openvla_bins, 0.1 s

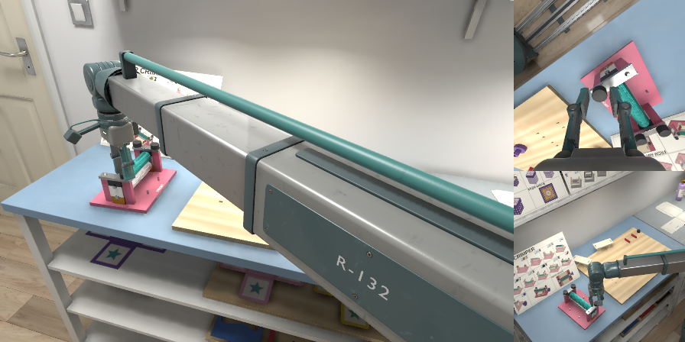R -332 -1 766, -6 86 51, -73 -39 57, 34. Base. Camera 529, 5 -85 -52

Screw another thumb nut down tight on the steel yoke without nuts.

128 128 128 130 100 111 92 128 128 128
